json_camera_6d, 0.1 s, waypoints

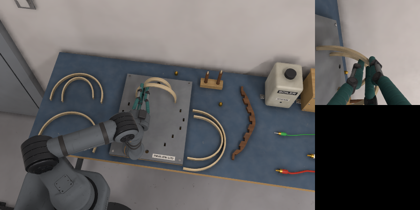R -61 -79 1492, 14 -88 46, -65 -43 -63, 14. Base. Camera 1400, 0 -47 -88
{"arm": {"position": [-0.061, -0.079, 1.492], "rotation": [-0.748, 0.210, 0.629, -0.649, -0.427, -0.630], "gripper": 0.014}, "base": [0.000, 0.000, 0.000]}

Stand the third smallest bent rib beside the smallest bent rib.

{"arm": {"position": [-0.062, -0.077, 1.497], "rotation": [-0.748, 0.212, 0.629, -0.649, -0.429, -0.628], "gripper": 0.000}, "base": [0.000, 0.000, 0.000]}
